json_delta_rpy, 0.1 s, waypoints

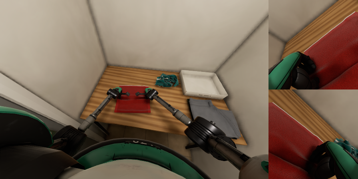R 563 -30 16, 2 1 -100, 99 11 2, 18, tips 16 35 121, 21 66 124, 4 69 124, -13 68 121, -28 71 109. L 536 209 16, 3 1 -100, -99 -12 -4, 26, tips 15 -29 123, 21 -70 125, 4 -70 124, -13 -70 121, -28 -72 109. Base. Head 9 52. Camera 102 11 709, 60 9 -79, 15 -99 0

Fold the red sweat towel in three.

{"right": {"position": {"x": 1.7, "y": 2.3, "z": 0.0}, "rotation": {"roll": 0.3, "pitch": -0.3, "yaw": 0.3}, "grip": 0.15, "thumb": {"thumb_x": -0.4, "thumb_y": -0.3, "thumb_z": 1.7}, "index": {"index_x": -0.5, "index_y": -1.6, "index_z": 0.6}, "middle": {"middle_x": 0.0, "middle_y": -2.2, "middle_z": -0.1}, "ring": {"ring_x": 0.0, "ring_y": -4.0, "ring_z": 0.0}, "little": {"little_x": 0.0, "little_y": -5.9, "little_z": 0.0}}, "left": {"position": {"x": -1.0, "y": 0.0, "z": -4.6}, "rotation": {"roll": 0.1, "pitch": 0.2, "yaw": 0.0}, "grip": 0.40, "thumb": {"thumb_x": 0.0, "thumb_y": 9.0, "thumb_z": 2.0}, "index": {"index_x": 0.0, "index_y": -2.2, "index_z": 0.1}, "middle": {"middle_x": 0.0, "middle_y": -2.3, "middle_z": 1.2}, "ring": {"ring_x": 0.0, "ring_y": -1.9, "ring_z": 0.0}, "little": {"little_x": 0.0, "little_y": -1.8, "little_z": 0.0}}, "base": {"forward": 0.2, "left": 0.3, "turn_left": 0.0}, "head": {"pan": 0.0, "tilt": -1.0}}
